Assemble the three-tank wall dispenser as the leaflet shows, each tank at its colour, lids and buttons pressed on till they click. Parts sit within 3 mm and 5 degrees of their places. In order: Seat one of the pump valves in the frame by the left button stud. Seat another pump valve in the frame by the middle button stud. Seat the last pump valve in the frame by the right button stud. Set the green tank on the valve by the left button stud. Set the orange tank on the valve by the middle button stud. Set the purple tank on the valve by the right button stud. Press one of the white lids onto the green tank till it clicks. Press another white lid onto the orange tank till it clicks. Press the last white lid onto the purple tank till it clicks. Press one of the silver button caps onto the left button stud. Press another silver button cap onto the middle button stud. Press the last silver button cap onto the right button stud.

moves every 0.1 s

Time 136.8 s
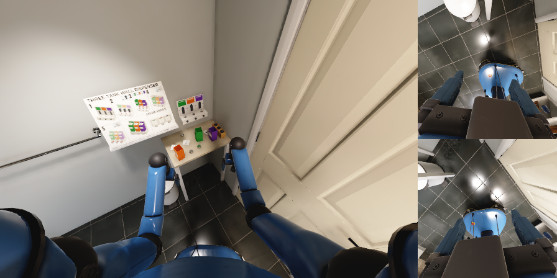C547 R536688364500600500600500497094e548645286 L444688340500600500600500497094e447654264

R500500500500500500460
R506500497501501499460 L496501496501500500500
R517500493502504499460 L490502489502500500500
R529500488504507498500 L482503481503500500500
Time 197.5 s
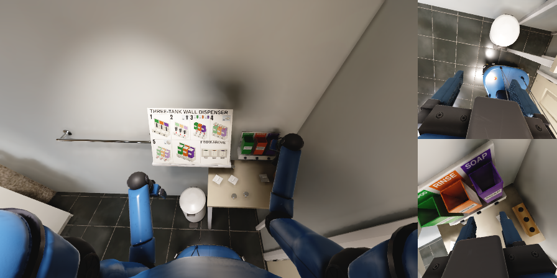C547 R590658375511585551593509465046e566647281 L428691324501599510600500497094e448655244

R469527472506510502493
R468530476504507501493
R467532480503505500493
R466534482503504500500
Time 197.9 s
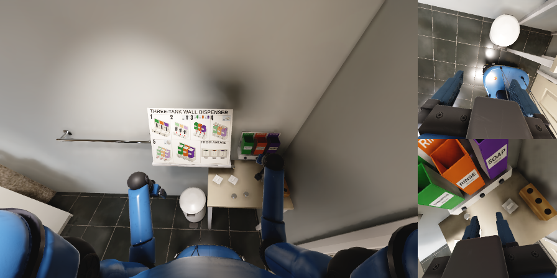C547 R575671364516582555589513456035e558654261 L428691324501599510600500497094e448655244

R466535485503503499500
R466535487502503499500
R465535489501502498500
R464536492500501498500
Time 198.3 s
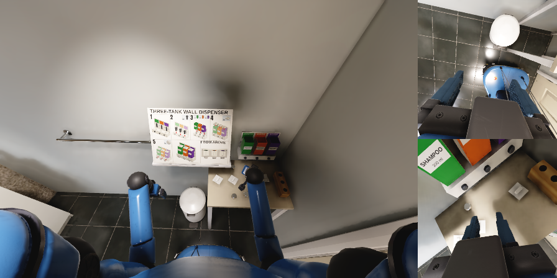C547 R560687359520580556587511453035e555655248 L428691324501599510600500497094e448655244

R463536495500501497500
R462535497499501497500
R461533501498501497500
R460530505497502497500
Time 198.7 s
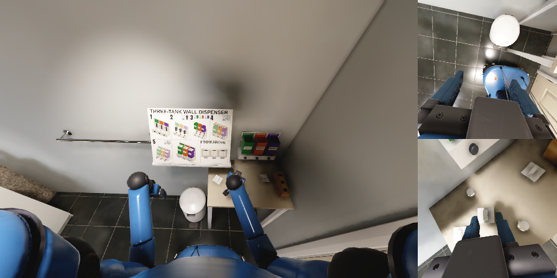C547 R543703358526580554587506451035e553655250 L428691324500599510600500497094e448655244

R459527509497503497500
R458524513496503498500
R460521515496503500500
R464518514497503501500
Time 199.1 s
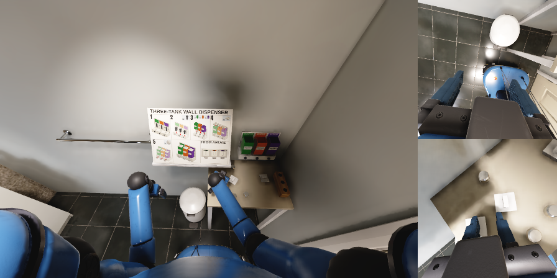C547 R525713364531582549584501446035e545652264 L428691324501599510600500497094e448655244

R471514512497502501500
R480510508
R489506504
hold
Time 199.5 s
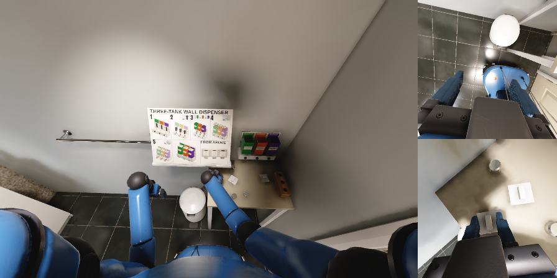C547 R517717367531583547583500445035e539649273 L429692324501599510600500497094e448655244

hold
hold
hold
R500507501
